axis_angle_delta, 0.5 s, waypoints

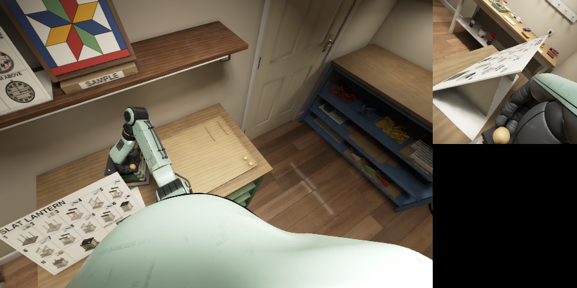R 578 220 190, 0 0 -100, -37 93 0, 25, tips 19 34 148, 31 78 150, 8 78 150, -13 49 79. Base. Camera 96 -23 936, 52 -18 -83, -33 -95 0

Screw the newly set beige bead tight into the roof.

position: -0.3 0.1 0.0; rotation: -0.02 0.01 -1.00 22.1; gripper: 0.3; thumb: 0.0 0.5 0.0; index: 0.0 -0.7 -0.1; middle: 0.0 -0.6 -0.1; ring: 0.0 0.0 0.0
base: 0.0 0.0 0.0
